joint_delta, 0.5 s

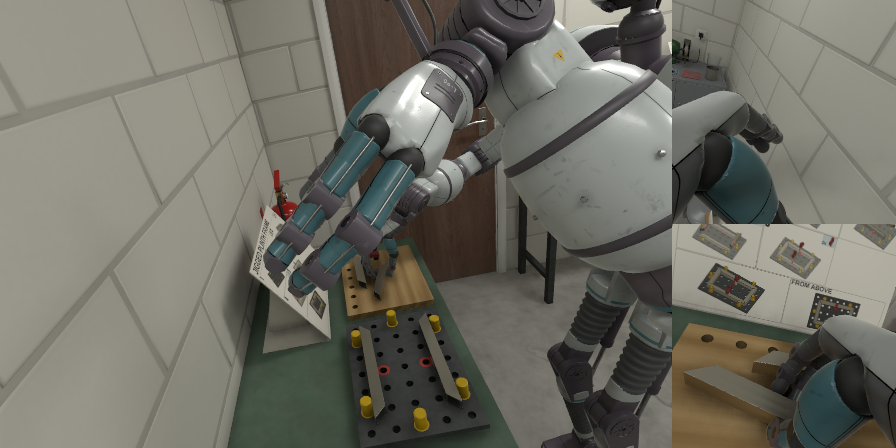R joints 27 51 -37 120 24 -68 70, 597 -232 895, 7 25 -97, 96 -26 0, 25, tips 21 36 153, 34 84 154, 9 79 155. L joints 66 51 -14 114 16 -107 104, 708 501 1462, 81 -5 -59, -9 -99 -5, 119, tips 21 14 152, 30 -130 154, 6 -130 154. Torso joints 556. Base. Camera 676 799 1596, 3 -90 -44, -98 7 -19

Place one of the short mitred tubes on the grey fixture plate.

R499499501501496496504479t504537486i498481495m499480491 Lt500500500i500500500m500500500 B500500500
